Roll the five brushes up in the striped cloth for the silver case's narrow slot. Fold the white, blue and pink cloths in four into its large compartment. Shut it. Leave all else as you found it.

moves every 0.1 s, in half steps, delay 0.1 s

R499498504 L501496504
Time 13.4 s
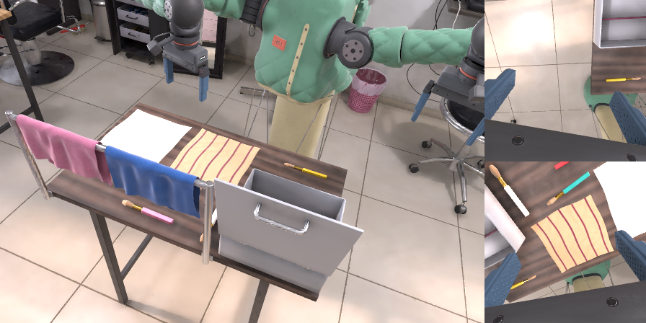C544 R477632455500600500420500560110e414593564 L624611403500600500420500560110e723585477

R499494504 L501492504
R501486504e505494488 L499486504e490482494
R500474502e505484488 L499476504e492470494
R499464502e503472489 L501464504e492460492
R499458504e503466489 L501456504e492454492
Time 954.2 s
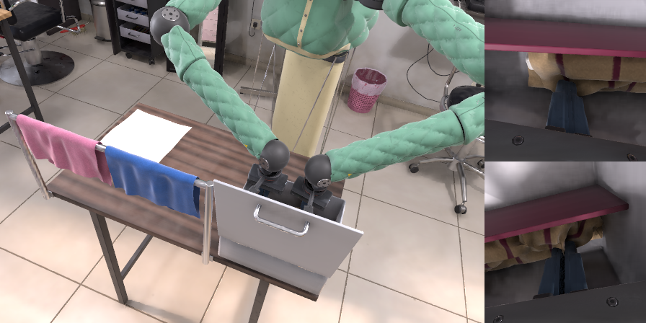C544 R539714434500599514406495535002e460613514 L572716424501599514414494550000e677592431

R491480504512500497500
R491478504514500497500e521500486
R493480506514500497500
R495484503508500498500
hold
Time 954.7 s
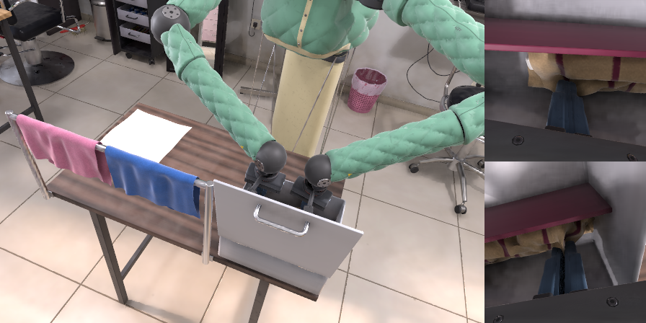C544 R537710434502597524406494534002e460612513 L572716424501599514414494550000e677592431

hold
hold
hold
hold
L500500502
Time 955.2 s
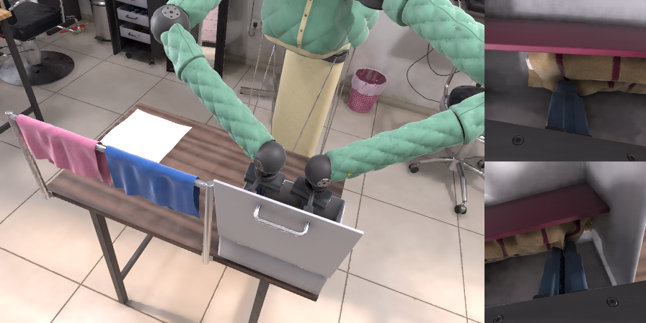C544 R537710435502597524406494534002e460612513 L572716424501599514414494550000e677592431

L500502502
hold
hold
hold
hold
hold
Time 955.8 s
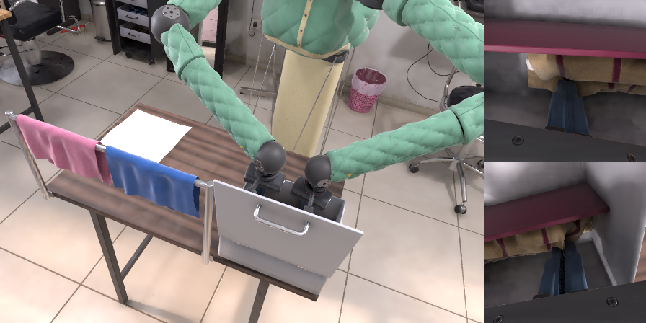C544 R537710435502597524406494534002e460612513 L572716424501599514414494550000e677593431

R496500509496500507500
R492504517493498512500
R490504519491498513500
R490504519491498513500
R495500512494498508500
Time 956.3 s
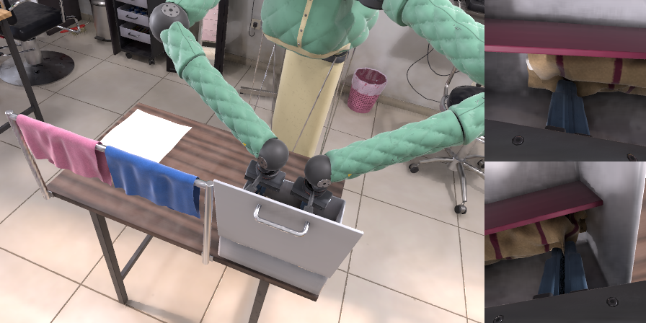C544 R536711437496598520406489534002e459610513 L572716424501599514414494550000e677593431

hold
hold
hold
R496502507500500502500
R492508510501500504500
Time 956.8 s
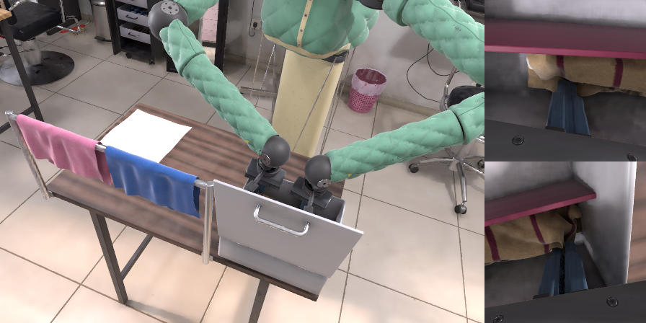C544 R535712438492598518407487533002e459609513 L572716424501599514414494550000e677593431

R492510510501500506500
R494508508
R495504505500500502500
hold
hold
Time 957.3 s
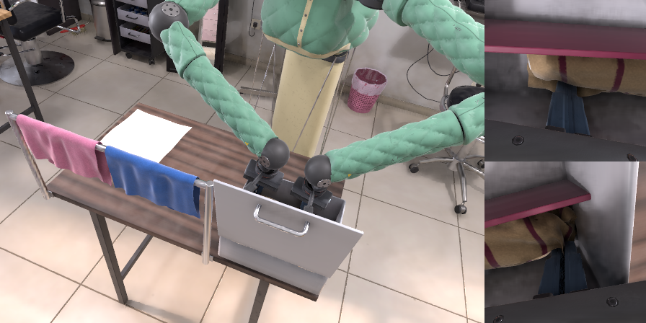C544 R534714439489598519407483533002e459610513 L572716424501599514414494551000e677593431

hold
hold
hold
R499496504500500500511
hold
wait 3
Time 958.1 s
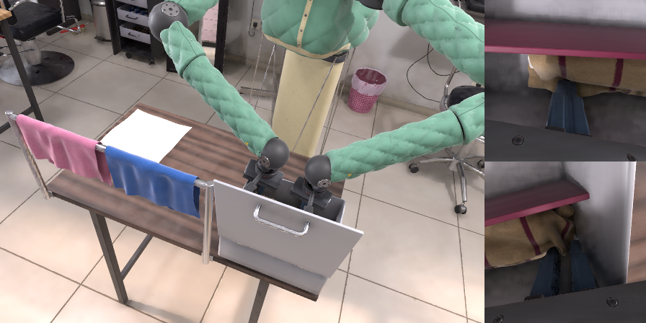C544 R534714440489598519407483533013e459610514 L572716424501599514414494551000e677593431

hold
hold
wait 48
R503476497 L501484504e488494495
R507454494 L499468502
R510442489504502491500e505486495 L498454500504500499500
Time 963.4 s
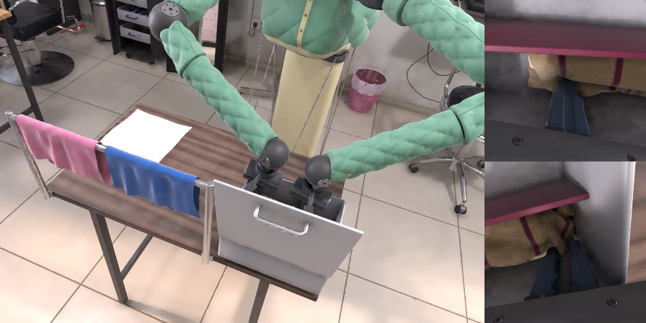C544 R534713439489598519407483533013e459609513 L572716424501599514414494550000e677592430

R512448491508502482500e502500500 L499448502510500498500
R511456487509504477500 L494448501514500497500
R511462487509504477500 L489452499516500496500
R509474487508504482500 L489462497514500497500
R508486490505502486500 L491472498512500497500
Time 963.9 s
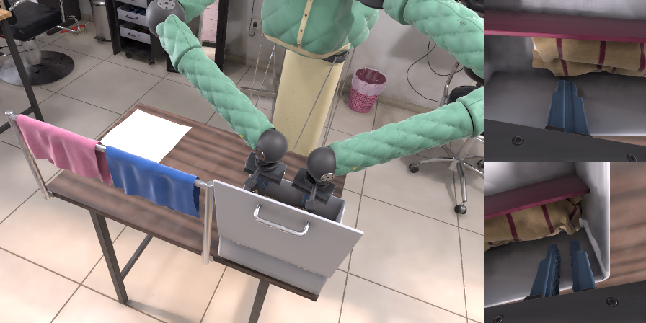C544 R537701436504597525406495535013e457607514 L571704424503597522414491550000e678588431

R505492497 L496484501
hold
R500496502500500498500
R499496502
hold
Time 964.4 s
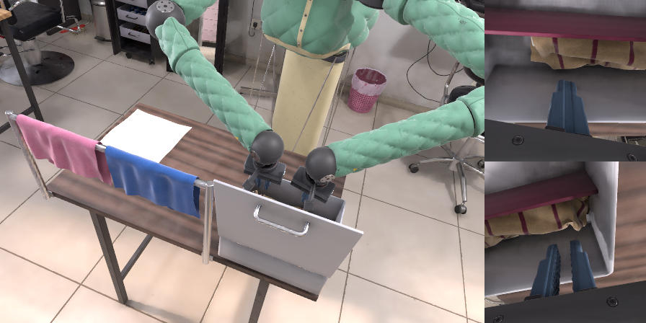C544 R538699434510596527406500535013e457609515 L570700423504596527414490549000e677587430

R499498502500500502521
R499502504497500505500 L503504503496500501500
R500506508494500508500 L508514506492500502500
R501514510490498509500 L511522510488500501500
R499520511490498511500 L510528508484500502500
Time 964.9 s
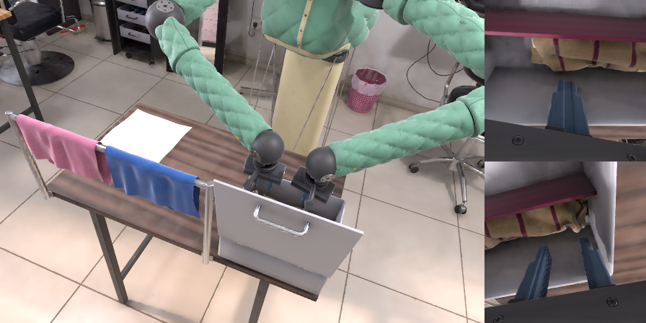C544 R538700434508596525406498535034e457609515 L570702423504597525414491550000e678587431

R498526509491498513500 L508532506484500504500
R497530505490500511500e520504489 L503534505488500503500
R499538504492500508500 L501538504492500502500e477514491
R499540502493500506500 L501538504
R501536504495498503500 L501530504
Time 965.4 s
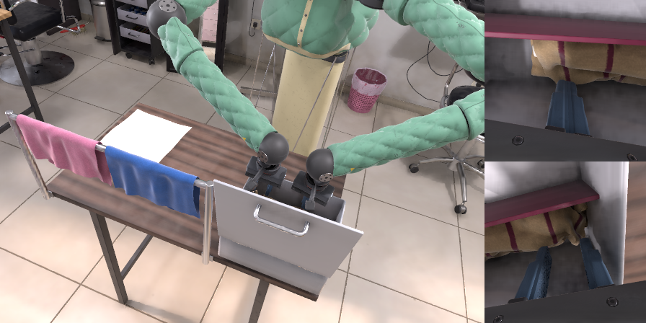C544 R537708435499599517407493535034e458608514 L572711424502599514414494551000e678590431

R499524502495498503500 L501520504
R499510504 L499508504
R499502504
hold
hold
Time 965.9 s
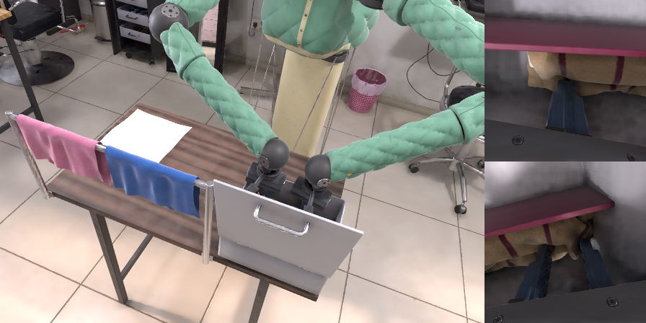C544 R537714436496599514406491534034e459611514 L572716425501599514414494550000e676592430

L500500502
hold
hold
R500498502500500500497
hold
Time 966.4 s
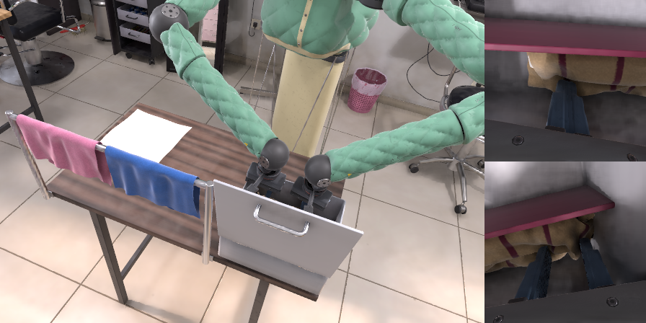C544 R537714436496599514406491534034e459611514 L572716424501599514414494551000e676592430

hold
R499496502500500500497
hold
R499496502500500500497
hold
